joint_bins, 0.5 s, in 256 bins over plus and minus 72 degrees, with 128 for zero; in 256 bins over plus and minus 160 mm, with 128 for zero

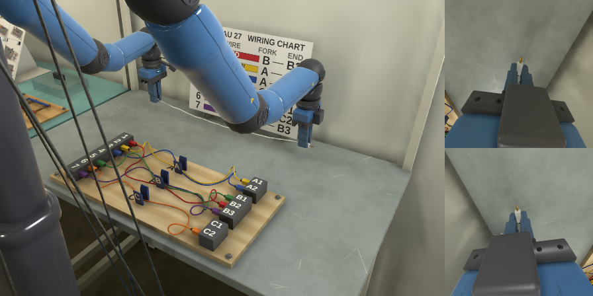R joints 3 32 62 0 -90 87, 635 -249 904, 6 -1 -100, -100 0 -6, 11. L joints 12 37 52 0 -89 78, 637 335 901, 1 0 -100, 100 0 1, 11. Torso joints 768. Base. Camera -378 -611 1534, 71 46 -53, 54 -84 0

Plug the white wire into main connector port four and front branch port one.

130 99 184 126 103 125 0 130 95 193 127 100 126 0 128 128 128 128
